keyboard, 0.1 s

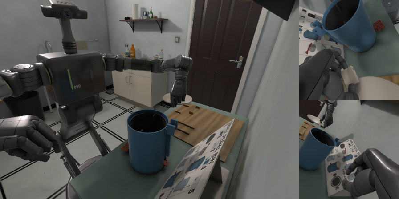R -220 247 232, 38 90 20, 81 -43 41, 5, tips 15 33 124, 15 61 126, 7 44 74, -10 40 66, -21 39 59. L 135 359 672, 5 99 15, 34 -16 93, 23, tips 17 -20 107, 17 -72 107, 6 -45 63, -10 -43 56, -22 -42 51. Base. Camera 1383, 0 44 90, 100 -1 0

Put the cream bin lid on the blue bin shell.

R> x1 L> a2 r7 s10 q4 x15
